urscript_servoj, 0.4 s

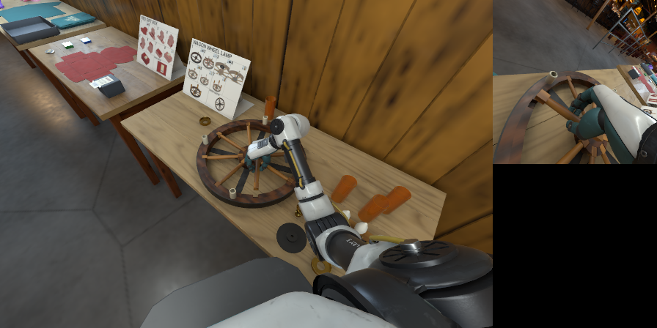R joints 22 16 97 50 -99 -54, 482 -222 903, 0 0 -100, 39 92 0, 13, tips 15 32 124, 23 61 125, 6 60 126, -10 42 56, -22 42 51. Torso joints 407. Base. Camera 68 -29 1503, 58 -21 -78, -34 -94 0
servoj([0.3759, 0.2791, 1.6983, 0.8749, -1.7196, -0.9444])
rq_move(220)
set_thumb([0.015, 0.032, 0.124])
set_index([0.023, 0.061, 0.125])
set_middle([0.006, 0.060, 0.126])
set_ring([-0.010, 0.042, 0.056])
set_little([-0.022, 0.042, 0.051])
set_torso([0.407])
set_base([0.000, 0.000, 0.0000])

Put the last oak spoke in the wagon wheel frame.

servoj([0.3917, 0.2204, 1.5645, 0.8430, -1.7153, -1.1280])
rq_move(254)
set_thumb([0.015, 0.042, 0.121])
set_index([0.023, 0.056, 0.124])
set_middle([0.006, 0.055, 0.123])
set_ring([-0.011, 0.042, 0.057])
set_little([-0.021, 0.042, 0.051])
set_base([0.000, 0.000, -0.0001])
